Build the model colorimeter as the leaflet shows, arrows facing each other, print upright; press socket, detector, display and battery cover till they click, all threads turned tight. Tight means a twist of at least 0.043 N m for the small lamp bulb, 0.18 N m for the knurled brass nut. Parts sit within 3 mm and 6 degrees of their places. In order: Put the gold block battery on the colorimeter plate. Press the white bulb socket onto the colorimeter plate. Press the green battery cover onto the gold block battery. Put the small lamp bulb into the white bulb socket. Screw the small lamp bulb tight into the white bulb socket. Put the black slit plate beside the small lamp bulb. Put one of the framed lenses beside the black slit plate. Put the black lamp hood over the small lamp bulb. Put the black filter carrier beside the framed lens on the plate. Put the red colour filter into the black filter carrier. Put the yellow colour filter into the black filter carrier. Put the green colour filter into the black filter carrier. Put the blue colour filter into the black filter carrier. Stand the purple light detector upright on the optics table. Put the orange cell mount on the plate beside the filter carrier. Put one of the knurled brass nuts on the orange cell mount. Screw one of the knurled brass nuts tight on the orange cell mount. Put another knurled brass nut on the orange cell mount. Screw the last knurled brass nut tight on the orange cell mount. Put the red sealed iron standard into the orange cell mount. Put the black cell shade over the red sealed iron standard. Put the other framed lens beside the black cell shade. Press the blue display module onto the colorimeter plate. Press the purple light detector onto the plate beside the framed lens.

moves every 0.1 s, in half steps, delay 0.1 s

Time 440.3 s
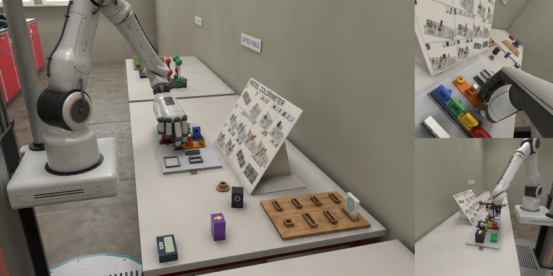C523 R469638560500600500542500409014t521549676i534584678m508584677r486557586l470557578e416500524

R500498496500522500500
R500498496500522500500t506545479r499501497l500501497
R500498496500522500500
R500498494500522500500t508545479r499502498l500501498
R498498496500522500500
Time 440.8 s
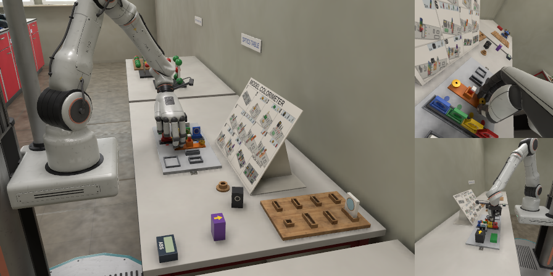C523 R469638560501600500523500403013t518550676i535583677m508585677r486558581l469558573e419502527

R498498496500520502500
R498498494500522502500t511545479m499479489r500502499
R498498494502522500500
R498498494500522500500
R496498494500524500500
